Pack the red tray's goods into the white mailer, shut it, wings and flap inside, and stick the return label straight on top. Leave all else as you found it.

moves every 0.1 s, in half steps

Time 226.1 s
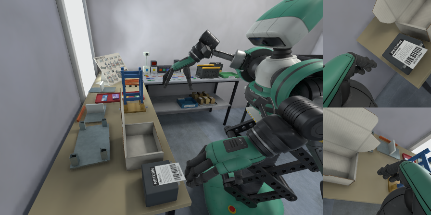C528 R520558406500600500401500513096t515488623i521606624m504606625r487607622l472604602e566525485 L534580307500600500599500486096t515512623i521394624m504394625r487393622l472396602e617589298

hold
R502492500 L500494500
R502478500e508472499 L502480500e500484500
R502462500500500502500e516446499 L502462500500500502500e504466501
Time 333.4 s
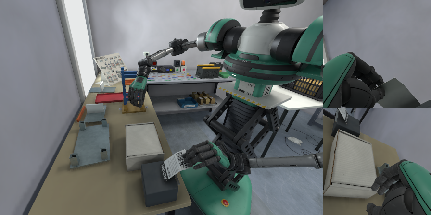C528 R476587416497599486478486403023t515528624i521566625m504565625r487566621l472569609e527527515 L523594335405525479524597505000t516458623i522448625m504448626r488452621l472451610e632554312

L502480500
Lt501488496
hold
hold
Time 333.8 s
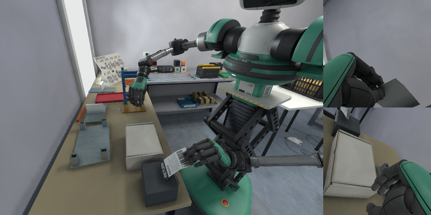C528 R476587416497599486478486403023t515528624i521566625m504565625r487566621l472569609e527527515 L524592335405524479524597505000t515459624i522449625m504448626r488452621l472451610e633553311

L490498508t500491497i498506497m500504498r500499500
L476498518t500494498i498505498m500503498
L453498534t500496498i499504498r500499501
L434498549t500497499i500503499r500499501
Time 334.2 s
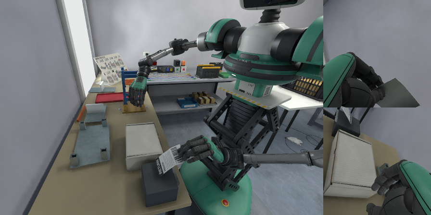C528 R476587416497599486478486403023t515528624i521566625m504565625r487566621l472569609e527527515 L517592340405524479523597505000t515459624i521448625m504448625r488451621l472451610e630555313

R499502496 L417496564
R498502489502500500500 L410496571t500497499e423534543
R494506477 L411498577m501502499
R492510464504502499500 L418498581502500500500
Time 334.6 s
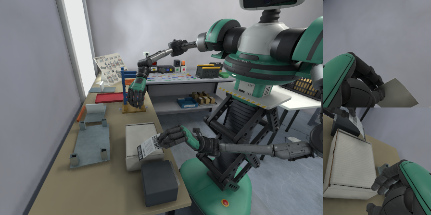C528 R475588413497599487478487403023t515527624i521566625m504565625r487566621l472569609e526528514 L500591355405524479523597505000t515460624i521448625m504448625r488451621l472451610e615563322

R490512455504502499500 L433502590504498501500
R489514449506504499500 L449506594506498501500
R489516447506504499500e475514449 L466512589506498501500
R489516445 L478518575506498501500
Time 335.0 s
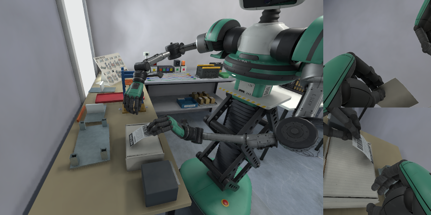C528 R473591405498600491476491403023t515527624i521566625m504565625r487566621l472569609e520533504 L491592371405524479522597509000t515460624i521448625m505448625r488451621l472451610e604569337

R487514447506502501500 L491524551
R489516447506504499500 L501528529502500498500t500497500
R488514451506504499500 L508528512503500494500
R491514458 L513528506504500489500i500502499
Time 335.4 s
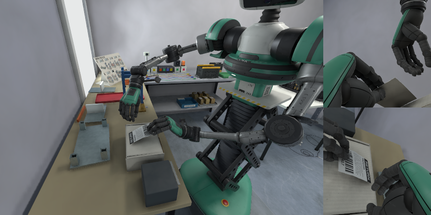C528 R470594394499600496474496404023t515527624i521566625m504565625r487566621l472569609e516535493 L491599379406527479524596512000t515460625i521448625m505448625r488451621l472451610e602571344

R491508470502502500500 L513522504503500482500
R495504481 L510516502504502478500
L508512501505502481500
L504508501504500487500t501497499m500501500
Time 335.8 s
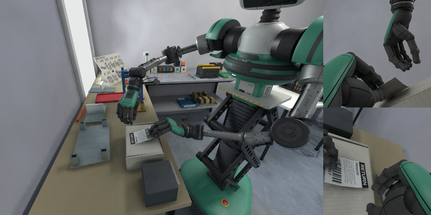C528 R469595390499600496473496404023t515527624i521566625m504565625r487566621l472569609e515537488 L493602379410539480537592514000t515460625i521447625m505448625r488451621l472451610e605572342

R500500500 Le499498492
hold
hold
hold
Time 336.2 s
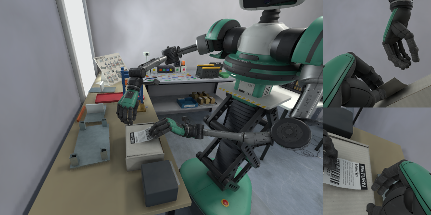C528 R469595390499600496473496404023t515527624i521566625m504565625r487566621l472569609e515537488 L493603379411541480538591514000t515460624i521448625m505448626r488451621l472451610e605571341

hold
R503502492
R507506483
R514512468
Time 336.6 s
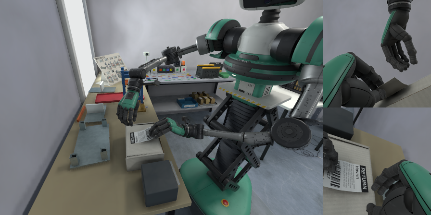C528 R470596388499600496473496404023t515527624i521566625m504565625r487566621l472569609e515537487 L493603379411540480538591514000t515460624i521448625m505448626r488451621l472451610e605571341

R520516459
R523518451
R521518451
R515520460
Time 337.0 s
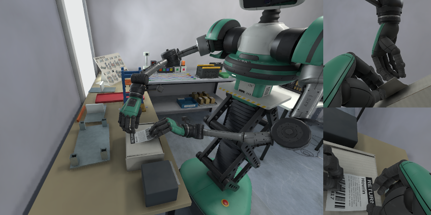C528 R474600378500600496473496404023t515527624i521566625m504565625r487566621l472569609e514540480 L493603379411541480538591515000t515460624i521448625m505448626r488451621l472451610e605571341

R511522473
R506522489e500502488
R503520496
R500518500
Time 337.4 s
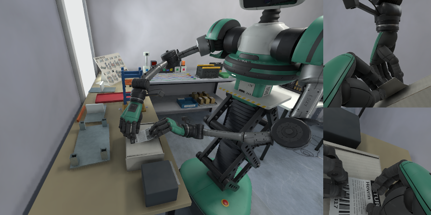C528 R475604376499600496473496404023t515527624i521566625m504565625r487566621l472569609e514541477 L493603379411540480538591515000t515460624i521448625m505448626r488451621l472451610e605571341

R502520500
R500516502
R500516502502500500500 Lt500498499
Rt500503500i500498500m500499500 Lt500499500i500501500m500501500
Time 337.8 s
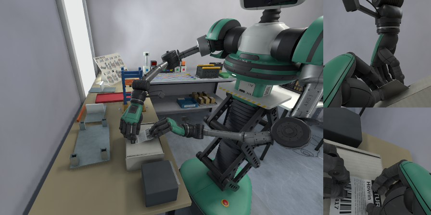C528 R475605375499600496473496404023t515527624i521566625m504565625r487566621l472569609e515542476 L493603379411540480538591514000t516461624i521448625m505447626r488451621l472451610e605571341

Lt500500499i500499500m500499500l500499500
Lt500501500i500498500m500498500r500498500l500498500
Lt500502500i500497500m500498500r500497500l500497500
Rt500503500 Lt500503500i500496500m500497500r500496500l500497500
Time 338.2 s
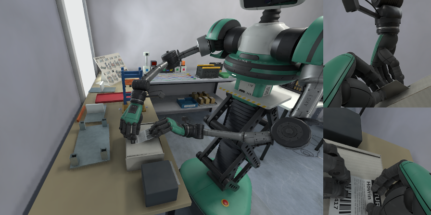C528 R475605376499600497473497404022t515528624i521564625m504565625r487566621l472569609e515542476 L493602379411540480538591514002t515462625i521446625m505446626r488449621l472448609e605571341

Lt500506500i500494500m500493500r500493500l500493500
Lt500506499i500494500r500492500l500490500
Lt500505499r500493500
Rt500502500 Lm500499499l500494500
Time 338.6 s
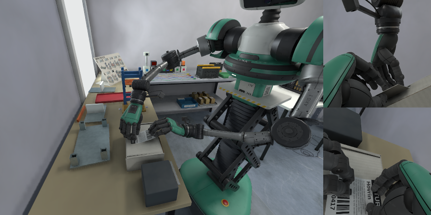C528 R475605376499600497473497404021t515528624i521564625m504564625r487566621l472569609e515542476 L493603379411540480538591514015t515469624i521440625m505439626r488441621l472439609e605571341

Rt500501500i500501500m500501500 Lt500501500r500498500
L504500501
L508500501
L510500502t500498500
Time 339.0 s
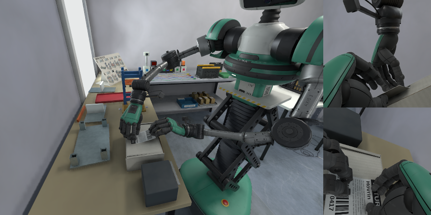C528 R475605376499600497473497404022t516528624i521565625m504565625r487566621l472569609e515542476 L494602379411540480538591514017t516471625i521439625m505439625r488439621l472437610e605571341

Rt500503500i500499500 L512500502t499497500
L514498502
Rt499504500 L514498502t498496499
Rm500499500 L512498500
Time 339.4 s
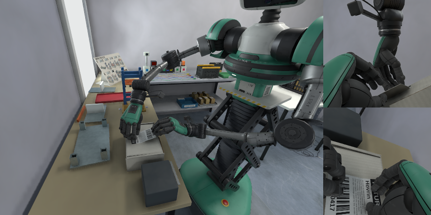C528 R475605376499600497473497404021t516529624i521564625m504565625r487566621l472569609e515542476 L496602380411540480538591515014t515468624i521439625m505439625r488439621l472437610e607572340

Rt499502500 L508502499t500499500
L508502501
Rt499499500i500502500m500501500 L508500503
L508500501
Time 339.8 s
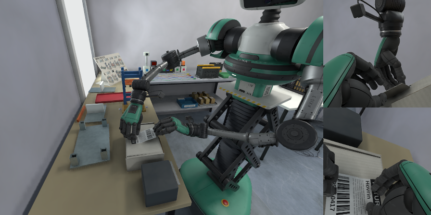C528 R475605376499600497473497404021t516528624i521565625m504565625r487566621l472569609e515542476 L498602380411540480538591514013t515467624i521439625m505439625r488439621l472437610e608572340

Rt499499500 L508500501
L508500501
Rt498499501 L508500501
L508500501
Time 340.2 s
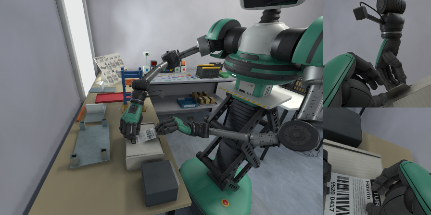C528 R475605375499600497473497404023t516528624i521566625m504565625r487566621l472569609e515542476 L500602381411540480538591514013t515467624i521439625m505439625r488439621l472437610e610572339

L508500501
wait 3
R499518504
hold
L496502499
Rt498499500
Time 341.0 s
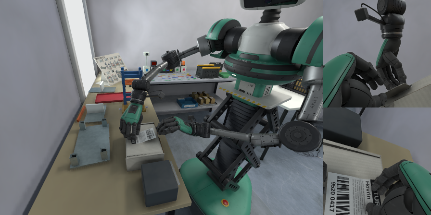C528 R475605375499600497473497404023t515528624i521566625m504565625r487566621l472569609e515542476 L501602381411540480538591514013t515467624i521439625m505439625r488439621l472437610e610572339

hold
hold
R500504502 L506496487501502494500t500506500i500494500m499494500r500494500l500494500
R504490503t497498501 L517492473500504490500t500511500i500488500m499488500r500490500l500489500
R519482505 L535484451501508482500t500513500i500487500m500487500r500487500l500487500
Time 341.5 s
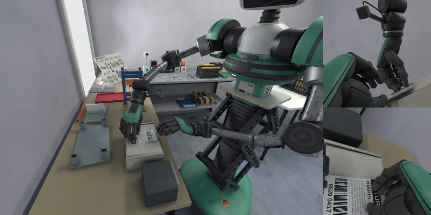C528 R476605376500600497473497404023t514528624i521566625m504565625r487566621l472569609e515542476 L503601379412543481541590514024t515472624i521434625m504434625r488434621l472431610e613571335

R535478508t500499500 L552476436500510476500
R545490510t502501499 L564468424501514470500r500495500e575436402
R541504509 L567468421501514470500e576420404
R525522507500502500500t501501500 L563470422501514470500e574412416
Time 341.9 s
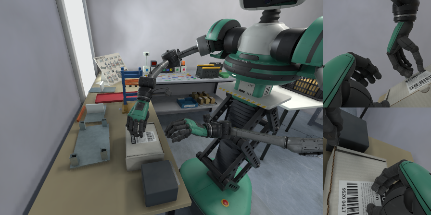C528 R483603377499600497473497404023t515527624i521566625m504565625r487566621l472569609e515541481 L514596365420559489559581510041t515481624i521425625m504425625r488425621l472422610e626560317

R509528504 L555472429503512472500
R502520500 L544478445502510478500
R500506500 L529484463501506486500
R502492500 L513494482
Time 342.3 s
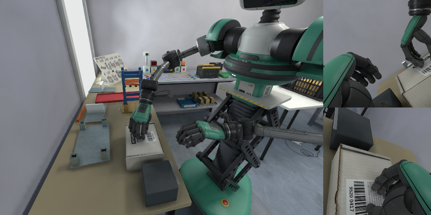C528 R484605378499600497472497404023t514527624i521566625m504565625r487566621l472569609e516542482 L524592353430571495571570505041t515481624i521425625m504425625r488425621l472422610e638545307

R508478501 L503498492500502498500
R523476506t501500500
R541486509
R539508511
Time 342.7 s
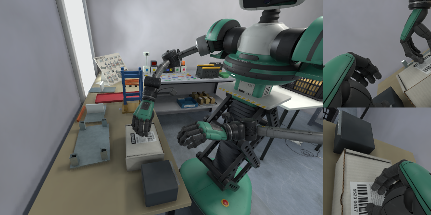C528 R487602378499600497472497404023t515528624i521566625m504565625r487566621l472569609e516542485 L524592352430572496572570505041t515481624i521425625m504425625r488425621l472422610e639544306

R524520504
R510526502
R502522500 L498502500
R500506500
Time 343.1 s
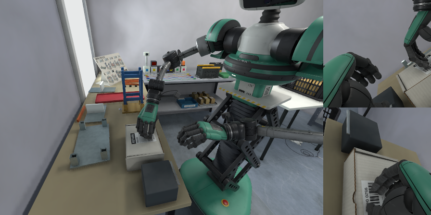C528 R492605379499600497472496404023t515528624i521566625m504565625r487566621l472569609e517543485 L524592352430572495571570505041t515481624i521425625m504425625r488425621l472422610e639544306

R500494502
R499474504e493484507
R496454511t500497500i500503500m500504500r500503500l500503500
R491450541496500501500t500491500i500509500m500509500r500509500l500508500
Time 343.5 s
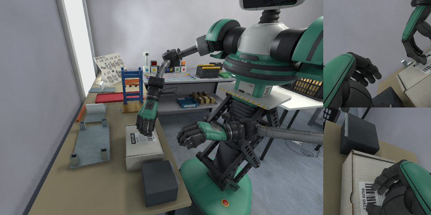C528 R492601380499600497472497404024t515527624i521566625m504566625r487567621l472569609e516541487 L524592352430572495571570505041t515481624i521425625m504425625r488425621l472422610e639545306

R485454572494500501500t500491500m500509500r500509500l500508500
R480458598492500501500l500506500
R479460608492498501500
R478462610494500501500
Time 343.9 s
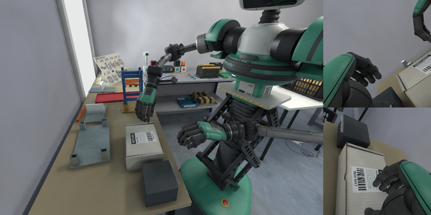C528 R488592397498600491472491404041t515519624i521575625m504575625r487575621l473578609e521533504 L524592352430572495571570505041t515481624i521425625m504425625r488425621l472422610e639545306

R479462606494500501500
R481466594494500501500
R484472576494500501500
R492484543
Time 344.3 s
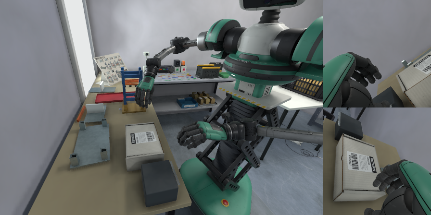C528 R485585416496599487472486405041t515519624i521575625m504575625r487576621l473578609e529524519 L524592352430572495571570505041t515481624i521425625m504425625r488425621l472422610e639545306

R497494516
hold
hold
hold
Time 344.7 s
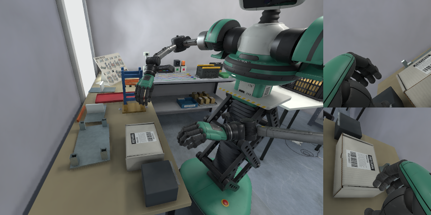C528 R485585418496599487472486405041t515519624i521575625m504575625r487576621l473578609e530522521 L524592352430572495571570505041t515481624i521425625m504425625r488425621l472422610e639545306

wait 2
L502498500
L504498501
R500500500
hold
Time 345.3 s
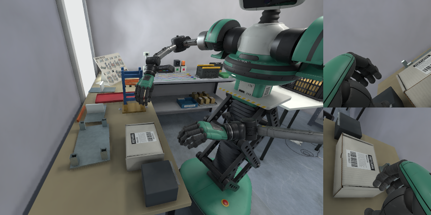C528 R484585418496599487472486405041t515519624i521575625m504575625r487576621l473578609e530523521 L525592352430572495571570505041t515481624i521425625m504425625r488425621l472422610e639544306

hold
hold
hold
hold
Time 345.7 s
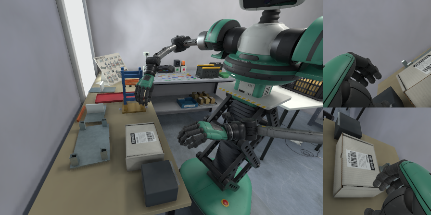C528 R484585418496599487472486405041t515519624i521575625m504575625r487576621l473578609e530523521 L525592352430572495571570505041t515481624i521425625m504425625r488425621l472422610e639544306

hold
hold
hold
hold
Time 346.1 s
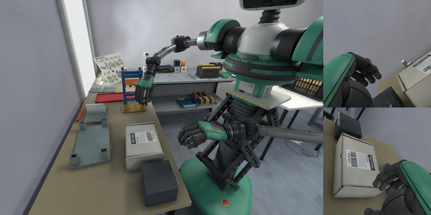C528 R484585418496599487472486405041t515519624i521575625m504575625r487576621l473578609e530523521 L525592352430572495571570505041t515481624i521425625m504425625r488425621l472422610e639544306

done
